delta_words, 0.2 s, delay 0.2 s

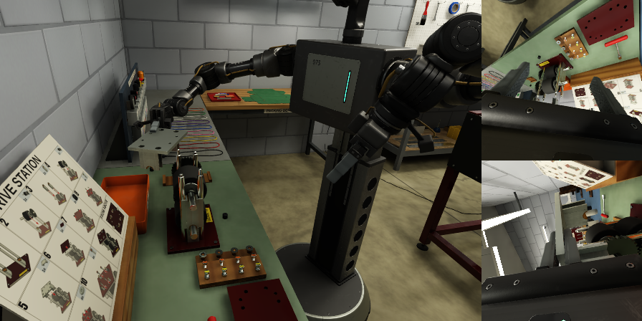R -276 356 928, 9 1 -100, 0 100 1, 10. L 225 271 556, -40 88 25, -54 0 -84, 100. Camera 1394, 2 43 90, 100 -4 0

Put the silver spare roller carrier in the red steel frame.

R right 58 up 52 near 72 tipnear 1 ccw 17 tipright 1 close 10 L right 1 tipaway 0
